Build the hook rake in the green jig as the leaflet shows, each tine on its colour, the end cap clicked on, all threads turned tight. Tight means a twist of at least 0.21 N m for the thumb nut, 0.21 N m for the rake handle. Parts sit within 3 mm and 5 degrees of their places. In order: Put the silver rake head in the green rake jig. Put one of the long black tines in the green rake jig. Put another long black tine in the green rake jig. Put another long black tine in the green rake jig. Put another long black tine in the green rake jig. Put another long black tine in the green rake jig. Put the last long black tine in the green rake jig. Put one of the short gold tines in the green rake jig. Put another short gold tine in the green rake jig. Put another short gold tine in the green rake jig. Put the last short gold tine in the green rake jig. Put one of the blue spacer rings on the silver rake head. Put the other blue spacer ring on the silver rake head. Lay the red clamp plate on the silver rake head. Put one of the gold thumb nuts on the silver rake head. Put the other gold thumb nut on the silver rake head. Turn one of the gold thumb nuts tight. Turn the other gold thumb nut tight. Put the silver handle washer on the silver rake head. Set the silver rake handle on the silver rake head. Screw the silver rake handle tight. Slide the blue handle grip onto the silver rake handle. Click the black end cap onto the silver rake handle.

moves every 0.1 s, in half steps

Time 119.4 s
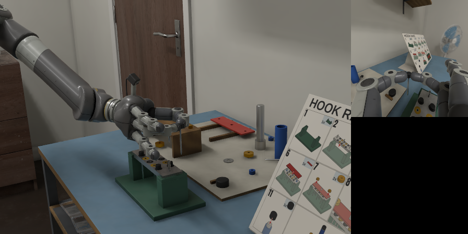C518 R496596519584507446446500416006t500483657i530597676m500512660r470607671e365539599

hold
R499502502
R482502506
R463502511
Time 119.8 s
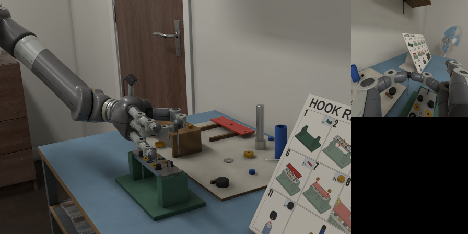C518 R493596520584507447446500416006t500483657i530597676m500512660r470607671e364538599

R454504512498500499500
R459504513
R466508510
R471510507
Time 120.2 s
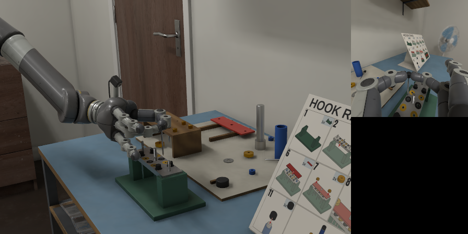C518 R484597522584507447447500416006t500483657i530597676m500512660r470607671e356535598

R485510503
R500510500
R507510498
R505508497
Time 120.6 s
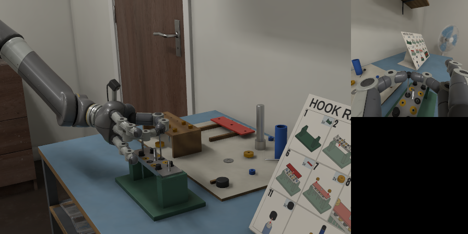C518 R484599522584507446446500416006t500483657i530597676m500512660r470607671e356537598

R503506497
R500506500
hold
hold
hold
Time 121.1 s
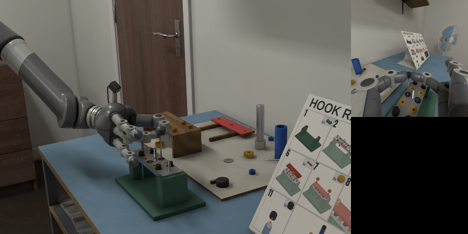C518 R484600522584506446446500416006t500483657i530597676m500512660r470607671e356538599

R498504499505500507500
R498508499510500513500
R500508500513500519500
R502504501513500521500
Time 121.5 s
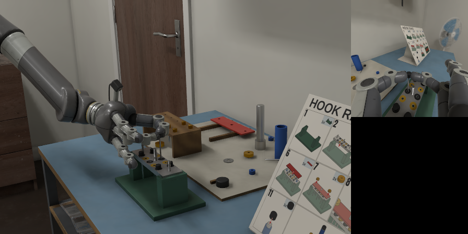C518 R484602522583515447446500416006t500483657i530597676m500512660r470607671e357532598

R500502500514500524500
R500502500515500523500
R500502500515500523500
R501502498515500523500
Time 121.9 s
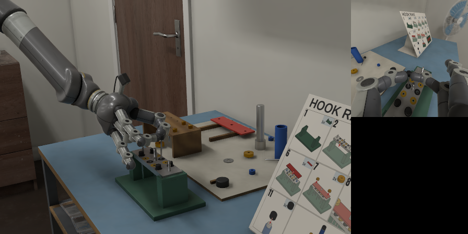C518 R484603522579537450446500416005t500483657i530597676m500512660r470607671e361517595

R501502498515500523500
R501502498515500523500
R500502500515500523500
R500504500515500523500
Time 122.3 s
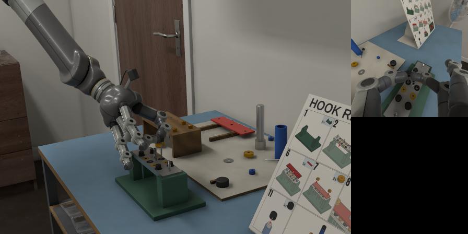C518 R484604522571555455446500416006t500483657i530597676m500512660r470607671e372498588

R500502500515500523500
R503502500515498523500
R503502500513498521500
R501502498513500521500
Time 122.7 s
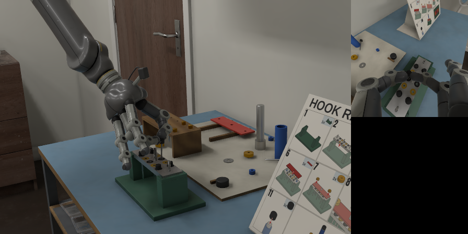C518 R484605522560570462447500415006t500483657i530597676m500512660r470607671e382484577

R500506500510500519500
R501510498509500515500
R501508498
R500502500
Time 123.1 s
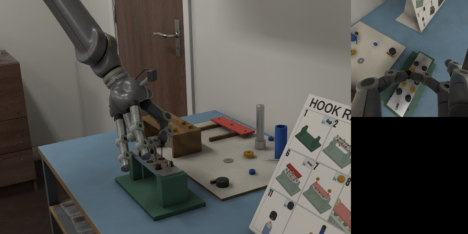C518 R484607522553578466446500416006t500483657i530597676m500512660r470607671e387480572

R499500502
hold
Rt500503499i500499500m500495498
Rt500501499m500498499
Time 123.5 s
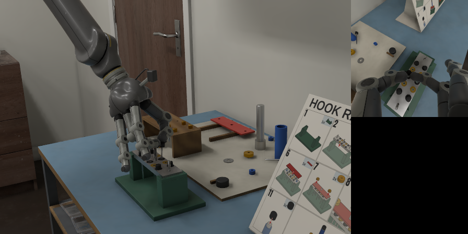C518 R484607522553578467447500416005t500483657i530596676m500512660r470607671e387480572

Rt500499500i500501500m500501500
Rt500498500i500501500m500502500
Rt500496500m500504500
Rt500494500i500510494m500508500r500506495
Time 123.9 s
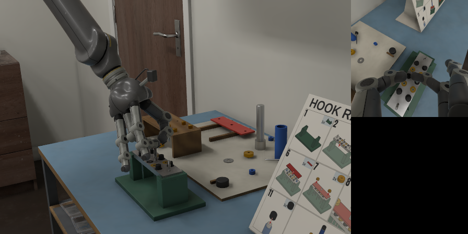C518 R484607522553578467447500416007t500482657i530597676m500513660r470607671e387480572

Rt500496500i500515491r500508494
Ri500516490r500509494
Ri500516489r500512490
Rt500499501i500514490r500509492
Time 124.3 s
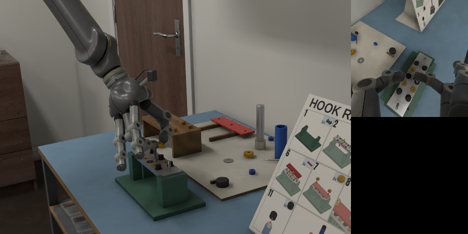C518 R484607522553578467447500416019t500478657i530614666m500520660r470618663e387480572

R500496500i500510492r500505496
R500480500r500503497
R502464501i500502498r500503497
R509468505502500504500i500504496r500505496
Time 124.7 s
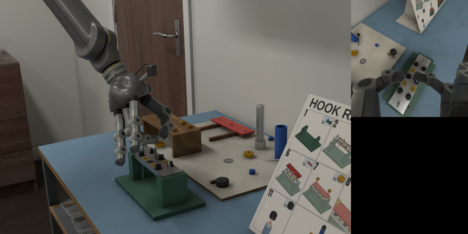C518 R484603522552578467447500415020t500477658i530621660m500520660r470618663e382480574

R524482512504498508500r500503497
R549498522504496511500
R561508530505496512500i500505496r500505496
R542508521504498508500i500503497r500509492
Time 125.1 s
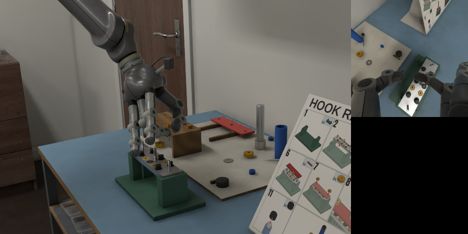C518 R493602527547583470448499414020t500477658i530622659m500520660r470617664e387485577

R514502509i500503497
Ri500501499r500505496
R498498499r500503497
R507502501502500501500t500504500m500496500
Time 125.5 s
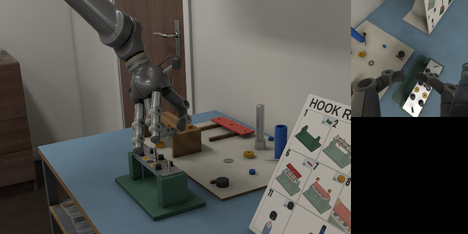C518 R494602528546584471449498414020t500477658i530625656m500520660r470624658e388486577

R539510519505498507500t500504498i500498502m500494497r500499500
R573518537507496514500t500503500i500499500m500497500r500501500
R591524544507494516500t500504498i500497502m500494497r500498502
R591526546510494516500t500508496i500494505m500488494r500495504
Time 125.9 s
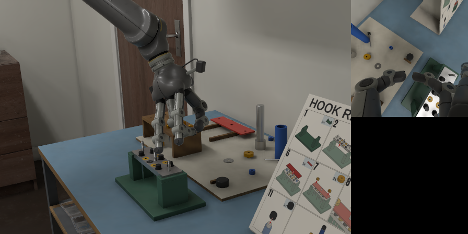C518 R505605534540588475450498413013t500480657i530623658m500516659r470624657e400493577

R587524545510494516500t500500499i500501499m500499500r500501500
R590526545509494515500t500499501i500503498m500504503
R590532545510494513500t500497503
R585534544511494515500
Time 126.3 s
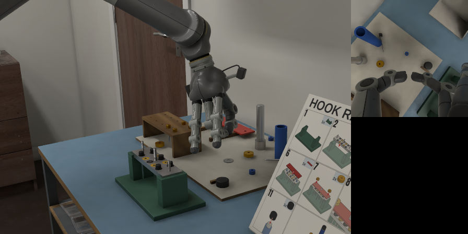C518 R527612545529594482454497411009t500482657i530625657m500515659r470624657e419505573

R584534543511494515500m500502501
R581534540511494512500
R570534534510494510500
R558534530510496510500
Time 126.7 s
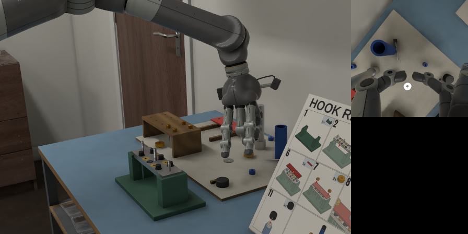C518 R544620554519598489458498409012t500481658i530625657m500516660r470625657e438521563

R551534526509496508500
R540536520509494508500
R530536514509496508500
R516522508506498505500
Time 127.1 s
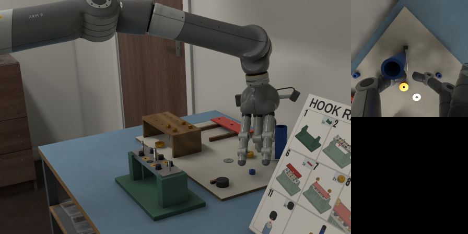C518 R552627558512599494460499408012t500481658i530625657m500516660r470625657e450536551

R505508504
R500498503
hold
hold
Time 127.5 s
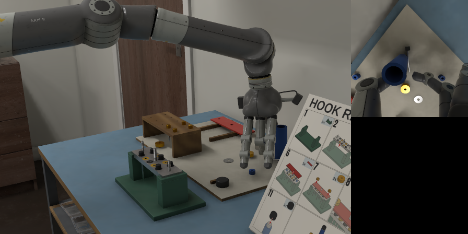C518 R553629559511599495461500408012t500481658i530625657m500516660r470625657e451538549

hold
R498516499501496498500
R500532497501494498500
R500532497
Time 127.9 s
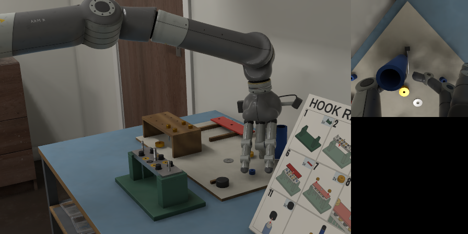C518 R553632559511599496463501407012t500481658i530625657m500516660r470625657e451539549

R500524500
hold
R499504502
hold
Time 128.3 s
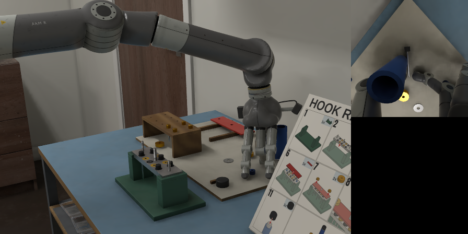C518 R553635559511599496463501407011t500482658i530625657m500516660r470625656e451540549

R500504500
hold
Rt500504500m500496500
Rt500505500m500495500
hold
Rt500504500m500496500
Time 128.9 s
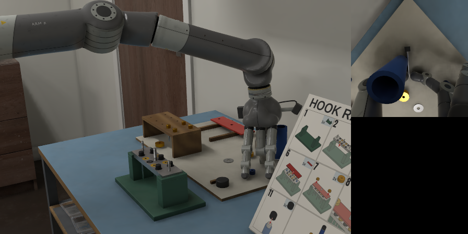C518 R553636559511599496464501407002t500486657i530625657m500511659r470625656e451541549

Rt500503501m500496501
R500502497500500500500t500503501m500496501
Rt500503501m500496501
Rt500499500m500499500
R500504500t500502499i500498502m500496498r500496503
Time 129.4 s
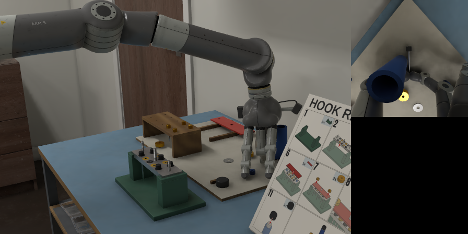C518 R553635559511599496464500407000t500488658i530625657m500509661r470625656e451541549

Rt500503498i500493506m500493496r500493506
Ri500491508m500494497r500493506
Ri500491507r500493506
Ri500492506r500492506
